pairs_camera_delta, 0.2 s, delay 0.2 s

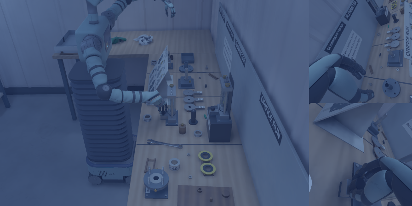R 54 64 1866, 8 83 55, 56 -49 67, 15, tips 11 23 104, 22 50 104, 5 52 104. L 117 -669 2225, 4 83 56, -73 -36 58, 33, tips 13 -17 104, 20 -62 105, 5 -62 105. Base. Camera 1148, -4 -83 -56

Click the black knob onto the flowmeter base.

R: position x=+0 y=-2 z=-1 rotation rx=+0.1 ry=-0.3 rz=+0.2 grip=-15 thumb thumb_x=+8 thumb_y=+44 thumb_z=-28 index index_x=-7 index_y=-21 index_z=-10 middle middle_x=-2 middle_y=-22 middle_z=-12 | L: position x=+3 y=+1 z=-1 rotation rx=+0.1 ry=-0.1 rz=+0.1 grip=+1 thumb thumb_x=+1 thumb_y=+1 thumb_z=+1 index index_x=+0 index_y=+0 index_z=+0 middle middle_x=+0 middle_y=-1 middle_z=+0 | base forward=+0 left=+0 turn_left=+0.0
